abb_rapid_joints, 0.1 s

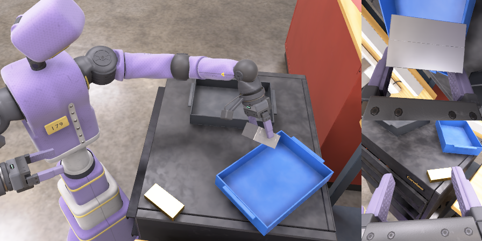R joints 24 43 10 134 -62 74 -43, 263 -84 240, 11 98 -18, 96 -5 29, 68. L joints 67 63 -32 65 -110 82 -109, 452 427 152, 56 -2 -83, -82 17 -55, 60. Torso joints 438. Camera 773 -110 856, -52 40 -75, 61 79 0
T_ROB_R: MoveAbsJ [23.8,43.0,10.0,133.7,-61.9,73.8,-42.5], vmax, fine, tool0;
T_ROB_R: g_MoveTo 68.0;
T_ROB_L: MoveAbsJ [67.2,63.2,-31.7,65.2,-110.3,81.9,-109.2], vmax, fine, tool0;
T_ROB_L: g_MoveTo 59.8;
Set_torso [438.5];

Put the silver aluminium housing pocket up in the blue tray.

T_ROB_R: MoveAbsJ [23.8,43.0,10.0,133.7,-61.9,73.8,-42.6], vmax, fine, tool0;
T_ROB_L: MoveAbsJ [67.9,62.5,-33.6,66.8,-112.5,80.8,-114.9], vmax, fine, tool0;
T_ROB_L: g_MoveTo 47.8;
